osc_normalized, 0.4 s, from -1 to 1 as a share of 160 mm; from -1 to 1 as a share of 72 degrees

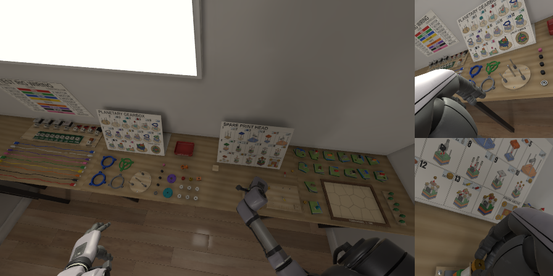R 286 -351 106, 0 1 -100, 44 -90 -1, 9, tips 14 35 124, 22 62 125, 5 57 124, -11 40 60, -27 37 55. L 369 320 271, 0 0 -100, -100 0 0, 96, tips 15 12 123, 26 -105 124, 5 -106 125, -16 -106 122, -40 -102 103. Base. Head -28 58. Camera 221 -32 961, 47 -25 -85, -47 -88 0

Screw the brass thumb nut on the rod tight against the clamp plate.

[0.009, -0.001, -0.006, 0.000, 0.000, -0.681, 1.00, 0.004, 0.006, -0.001, 0.000, 0.000, 0.000, 0.000, 0.000, 0.000, 0.000, 0.006, -0.010, -0.001, 0.008, -0.012, 0.000, 0.000, 0.000, 0.000, 0.000, 0.000, -1.00, 0.000, 0.000, 0.000, 0.000, 0.000, 0.000, 0.000, 0.000, 0.000, 0.000, 0.000, 0.000, 0.000, 0.000, 0.000, 0.000, 0.000, 0.000, 0.000, 0.000]
